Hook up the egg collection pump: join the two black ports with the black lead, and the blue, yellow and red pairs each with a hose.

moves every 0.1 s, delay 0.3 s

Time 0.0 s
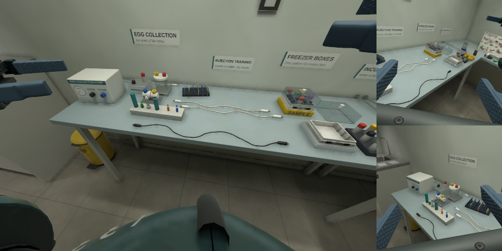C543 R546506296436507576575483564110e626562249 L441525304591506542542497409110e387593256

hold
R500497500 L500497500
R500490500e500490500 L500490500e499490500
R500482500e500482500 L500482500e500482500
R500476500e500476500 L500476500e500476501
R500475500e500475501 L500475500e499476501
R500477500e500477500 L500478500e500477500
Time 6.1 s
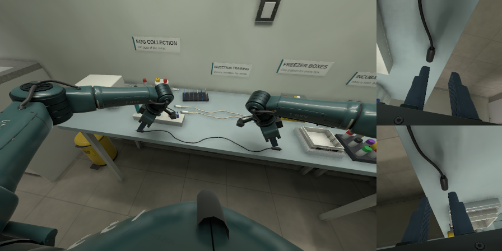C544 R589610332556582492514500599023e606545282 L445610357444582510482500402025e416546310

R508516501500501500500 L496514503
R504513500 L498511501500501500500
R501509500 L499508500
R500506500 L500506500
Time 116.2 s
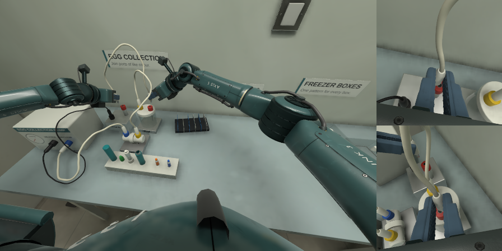C544 R457581372424557530537501593011e549550299 L418582377510557581599500487012e372537270

hold
hold
hold
hold
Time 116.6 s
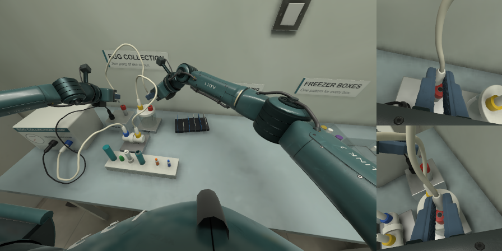C544 R457581372424557531538500593011e548550299 L418582377510557582599500488012e373537271

hold
hold
R500502498 L503503499
R499505495 L506506499
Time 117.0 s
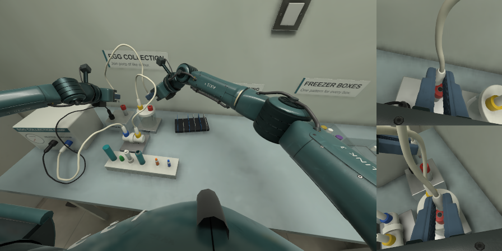C544 R457581372424557531538500593011e548550299 L418582377510557582599500488012e373537271

R499508494 L507509499
R499509495 L506510500499500500500
R499508498 L504509500
R499507499 L502508500
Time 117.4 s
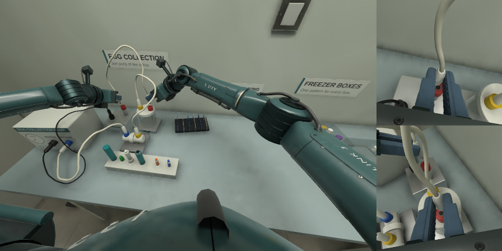C544 R456582371424557531538500593011e549551299 L420584377510557582599500488012e373537271

R500507500500500499500 L500508499
R500507500 L499507500
R500508500 L499509500498500500500
R500509500 L499510500
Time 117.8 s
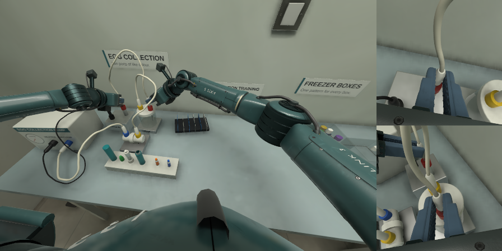C544 R456586370424557531538500593011e550553299 L421587377510557581599500488012e374538273

hold
hold
hold
hold
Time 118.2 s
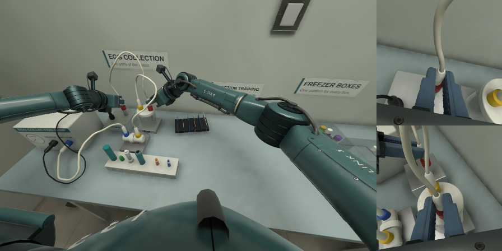C544 R456587371424557532538499593011e550554299 L421589377510557581599500488012e374539274

R500506501 L498514499497500500500
R500506502 L497522498495500501500
L496529497494499501500
R499506503 L496533496492499501500
L496532496
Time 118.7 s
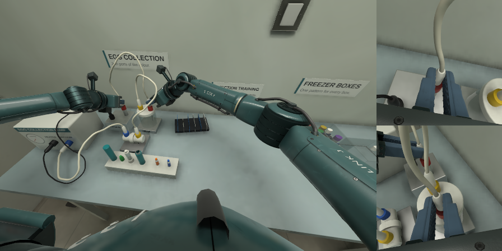C544 R456587371424557531538500593011e549554299 L421590378511557581599500487012e374539274

hold
hold
hold
hold
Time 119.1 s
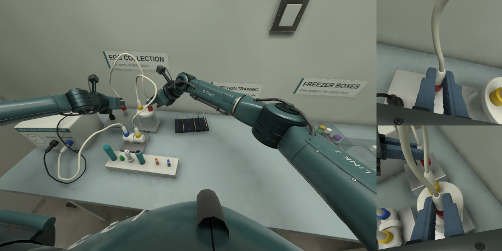C543 R455587372424557531538500593011e548554300 L420591378511557582599500487012e373540275

R499507503 L496530496
R500512502498500497500 L497525498493499501500
R501519501498500496500 L498518500495499501500
R502526501497499495500 L498511501497500501500
R503531500496499494500 L499505503499500500500
R504531500 L499504503
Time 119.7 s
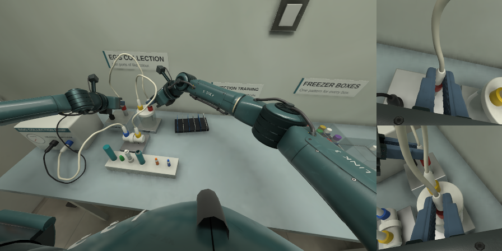C543 R456587371424557531538499593011e548554300 L420590378510557582599500488012e374540275

L499503503
hold
hold
R502519500497500495500 L499502503500500500500
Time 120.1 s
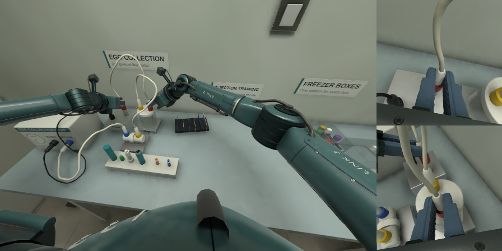C544 R456589371424557531537500593011e548555299 L421590378511557581599499487012e374540275

R501512500498500497500 L500500502
R499505500499500499500 L500498501
R498498500500500500500 L501497501501500500500e500495499
R498497500
hold
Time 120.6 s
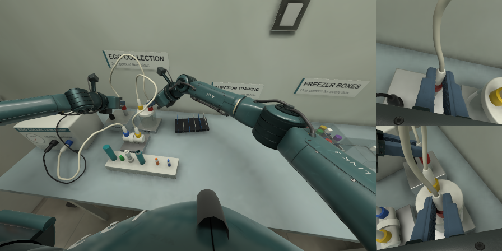C544 R456588371424557531537500593011e549555299 L421590377511557581599499487012e374540274

R498496500501500501500
hold
hold
R499498500501500501519 L500498500501500500519
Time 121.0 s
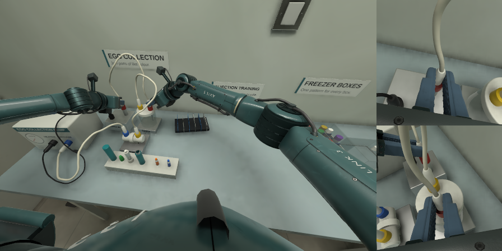C544 R456588370424558531537499593011e550554298 L421590377510558581599500488012e374538273

R500498500500500500500 L500499500500500500500
R501499500
R502500500 L500502498
R508497497 L499498493
R515490494 L498491485
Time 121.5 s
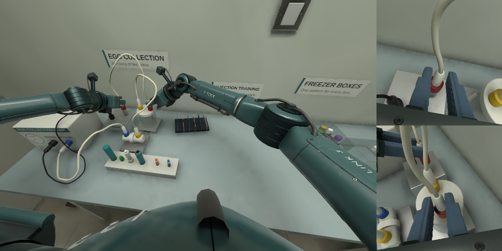C544 R456588370424558531537499593026e549554299 L421590377510558581599500488030e374538274

R527482490 L495481476
R536476486 L491473468
R545473484 L486466464
R550473482 L481461462
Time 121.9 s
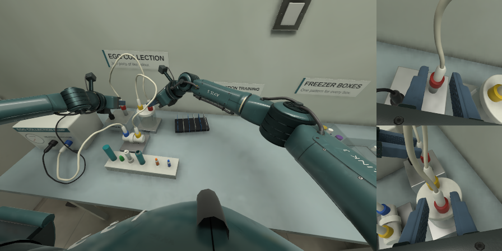C544 R459586369424558531537499593030e554553299 L420588374510558581599499488031e372539271

R554474480500501499500 L478458462499500500500
R556477477499504498500 L476457462
R556482473498508497500 L476458462
R556488470497512496500e553472469 L476461464
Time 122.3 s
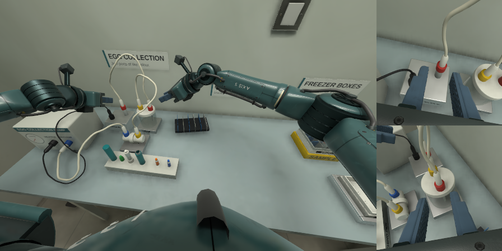C544 R479574362424557531538499592030e582545295 L414573358510557581599500488031e366543249

R554491469497515496500 L481470472
R552492470496516496500 L487479481
R541495476496513496500 L493490491
R529497484498509497500 L497497497
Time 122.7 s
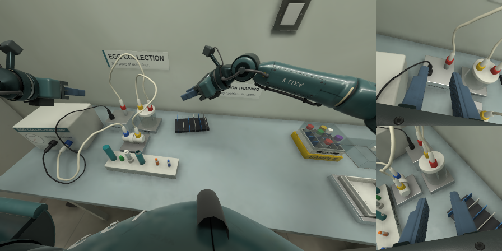C544 R502567350432561540550500586030e604535283 L404556342510557581599500488031e365549235

R514499492
R505500497
R501500500499500500500
hold
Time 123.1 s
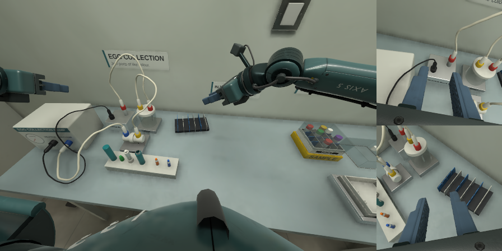C544 R518565341442565549564500577030e613531274 L402552339510558581599500488031e365550233

L500500500
hold
hold
hold
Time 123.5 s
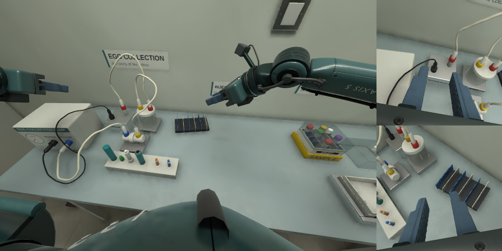C544 R518565341442566548564501577030e613531273 L402552339510558581599500488031e365550233

hold
hold
hold
hold
